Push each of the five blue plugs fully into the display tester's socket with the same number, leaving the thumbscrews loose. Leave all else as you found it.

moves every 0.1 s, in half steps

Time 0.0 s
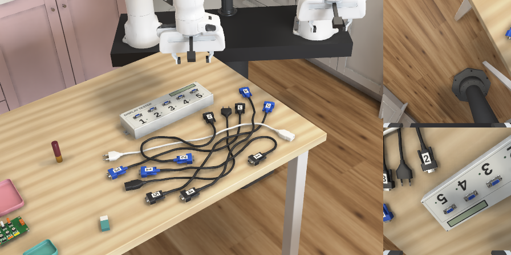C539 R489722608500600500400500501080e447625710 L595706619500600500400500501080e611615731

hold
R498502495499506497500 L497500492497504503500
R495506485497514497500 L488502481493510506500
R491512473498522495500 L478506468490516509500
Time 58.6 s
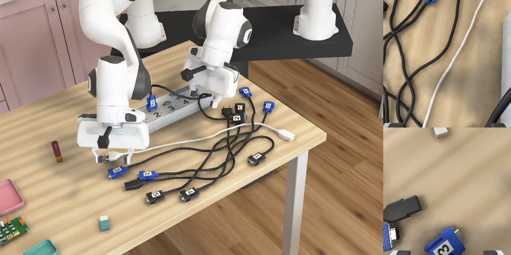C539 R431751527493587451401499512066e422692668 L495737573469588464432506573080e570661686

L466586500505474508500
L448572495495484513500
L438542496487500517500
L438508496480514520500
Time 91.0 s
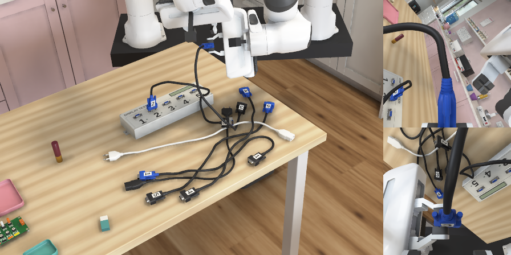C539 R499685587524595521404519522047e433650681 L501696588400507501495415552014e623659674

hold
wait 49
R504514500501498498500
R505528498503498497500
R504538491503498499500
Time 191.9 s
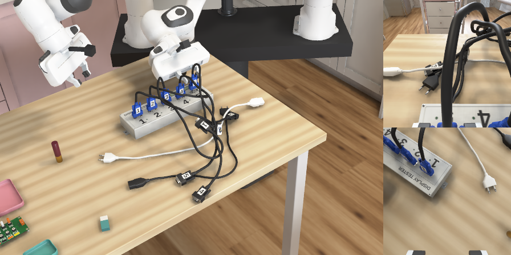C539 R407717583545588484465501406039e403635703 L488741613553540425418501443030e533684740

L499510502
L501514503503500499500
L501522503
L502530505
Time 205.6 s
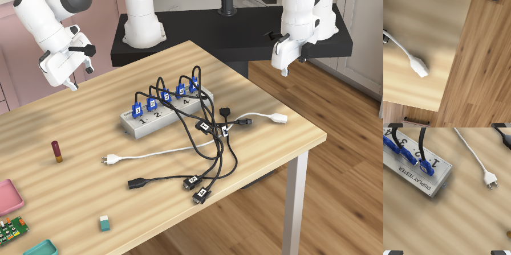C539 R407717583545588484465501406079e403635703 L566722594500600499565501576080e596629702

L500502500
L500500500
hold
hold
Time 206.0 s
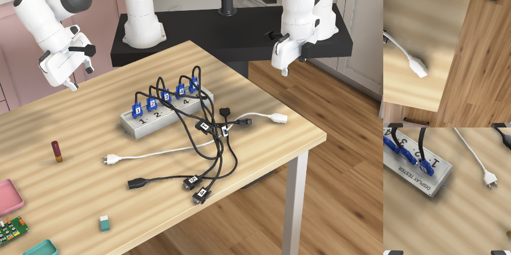C539 R407717583545588484465501406079e403635703 L566722594500600500565500576080e596629702

hold
L499500497
hold
hold
hold
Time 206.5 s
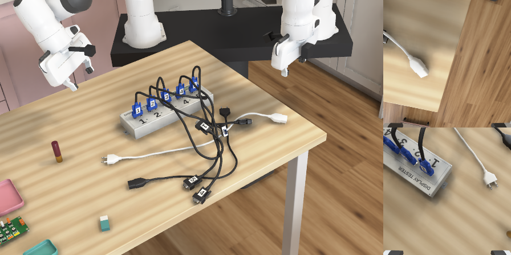C539 R407717583545588484465501406079e403635703 L566722594500600500565500576080e596629702

L490512492499496497500
L480526486498490495500
L471540481497482490500
L472542477496476488500
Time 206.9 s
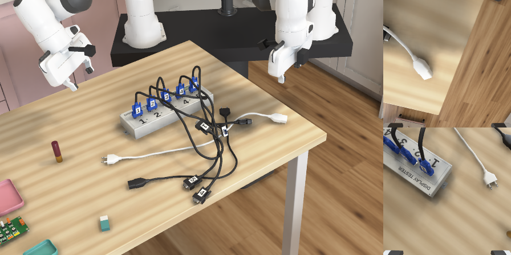C539 R407717583545588484465501406079e403635703 L562726592503600499561499579080e592633698

L471548476495474485500
L472550477493472485475
L474550479491472484500
L482550480490474486500
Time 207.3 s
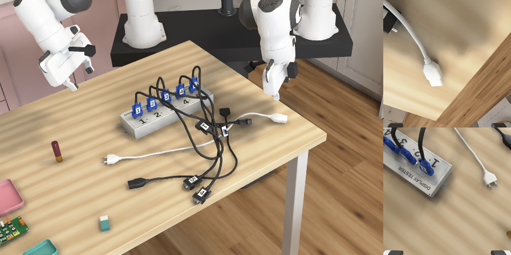C539 R407717583545588484465501406079e403635703 L556737586515599497542496591080e584642692

L485556484490474486500
L490560486490476486500
L493572489493486491500
L500578489495494496500e477546483
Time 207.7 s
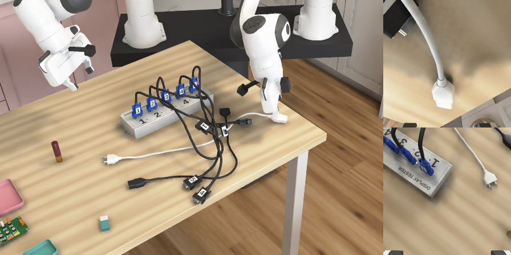C539 R407717583545588484465501406079e403635703 L553752582526596494523499597055e577653687

L504566495
L501544498
L503518497
L502508501
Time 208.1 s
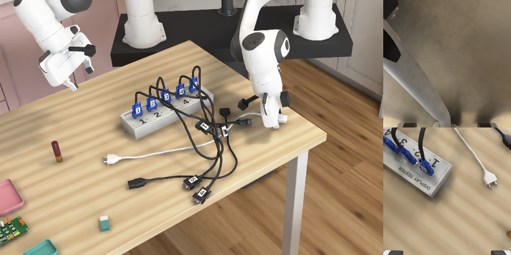C539 R407717583545588484465501406079e403635703 L554762581527596494522500598055e575659685

hold
L500500500500500500460
L500500500500500500460
L500500500500500500460
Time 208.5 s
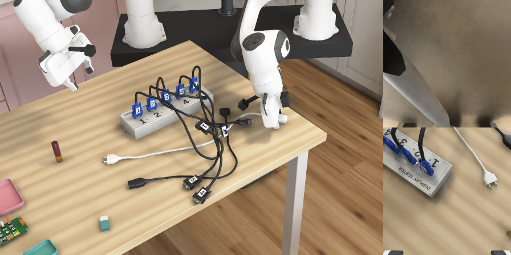C539 R407717583545588484465501406079e403635703 L554763581527596494522500598055e575658685

hold
L500500500500500500460
L500500500500500500468
L501500498
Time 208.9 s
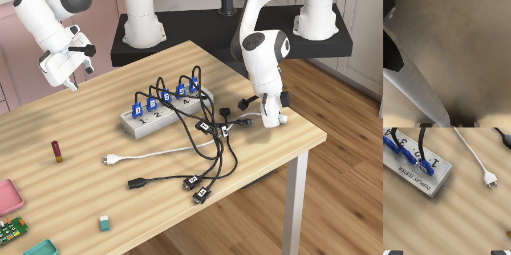C539 R407717583545588484465501406079e403635703 L554763581527596494522500598027e575658685

L499498487502506501500
L499496474501514503500
L499496470501524503500
L498496471503530503500
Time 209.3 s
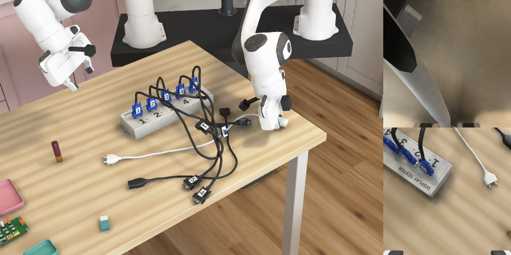C539 R407717583545588484465501406079e403635703 L553762576524597492536499593027e577661682

L495494473502532505500
L497496473502532505500
L497498473500534504500
L495498473500534504500
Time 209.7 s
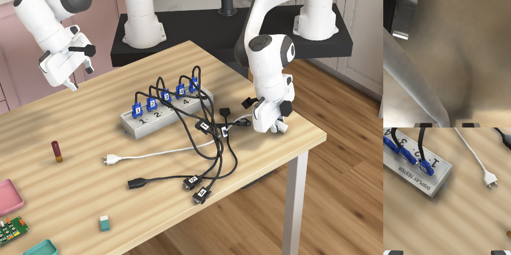C539 R407717583545588484465501406079e403635703 L552761570519597488559499581027e580663679

L495496474501534503500
L492496476499534502500
L492500476499532504500
L490498475499532504500
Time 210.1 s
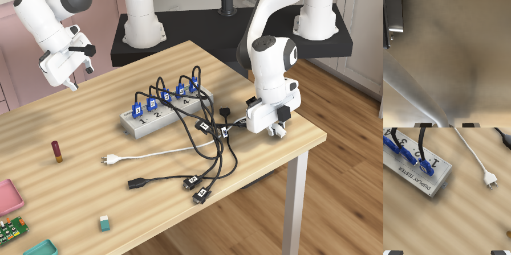C539 R407717583545588484465501406079e403635703 L551760564513598484578500562027e583666677

L490498477499534502500
L487500478499534502500
L485500477497534501500
L485500477497534501500
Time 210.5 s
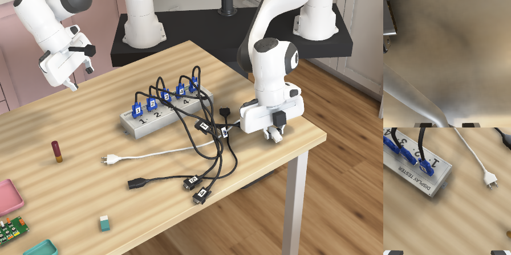C539 R407717583545588484465501406079e403635703 L547760559508598480592500539027e585671674

L482500480496534500500
L482502480496534500500
L482502480496534500500
L482500480496532500500
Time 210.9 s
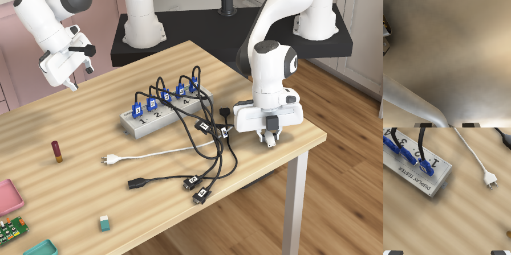C539 R407717583545588484465501406079e403635703 L543760555502597476599501513027e586675672

L479502481496532499500
L479502481496530499500
L479504481496522500500
L481502482496514500500
